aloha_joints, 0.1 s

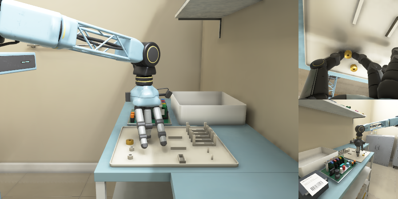R joints 51 91 78 103 87 -79 -59, 714 -27 28, 0 1 -100, 37 -93 -1, 21, tips 0 -24 176, 30 124 158, 0 21 178, -30 121 160. Torso joints 593. Camera 830 -856 321, -12 97 -20, 99 12 0
[0.891, 1.586, 1.368, 1.803, 1.512, -1.373, -1.036, 0.14, 0.000, -0.024, 0.176, 0.030, 0.124, 0.158, 0.000, 0.021, 0.178, -0.030, 0.121, 0.160, 0.593]

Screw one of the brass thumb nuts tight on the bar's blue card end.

[0.892, 1.584, 1.370, 1.804, 1.514, -1.374, -1.036, 0.03, 0.000, -0.013, 0.172, 0.030, 0.116, 0.164, 0.000, 0.004, 0.172, -0.030, 0.114, 0.166, 0.593]
